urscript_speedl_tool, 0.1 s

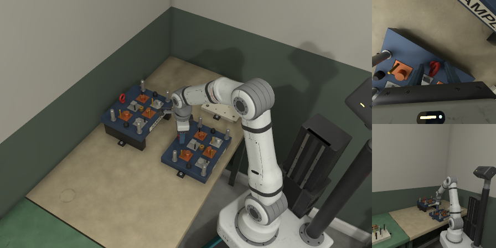R 22 1084 916, 0 100 0, -12 0 99, 48. Base. Camera 1142, 3 74 67, 100 -4 0

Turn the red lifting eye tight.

speedl(in_tool([0.000, 0.000, 0.000, 0.02, -0.01, -2.05]), a=5)
rq_move(145)
set_base([0.000, 0.000, 0.00])
